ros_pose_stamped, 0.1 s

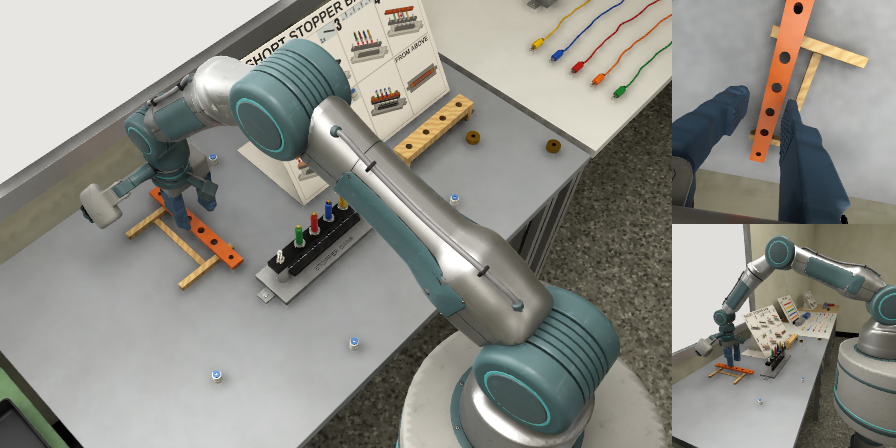R 680 117 53, 0 0 -100, -9 100 0, 40. Camera -98 416 1187, 43 -36 -82, -64 -77 0
pose: {position: {x: 0.6802, y: 0.1172, z: 0.0535}, orientation: {x: -0.046, y: 0.999, z: -0.002, w: 0.001}}
gripper: {position: 0.0402}

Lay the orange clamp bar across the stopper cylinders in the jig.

pose: {position: {x: 0.6793, y: 0.1169, z: 0.0329}, orientation: {x: -0.046, y: 0.999, z: -0.002, w: 0.001}}
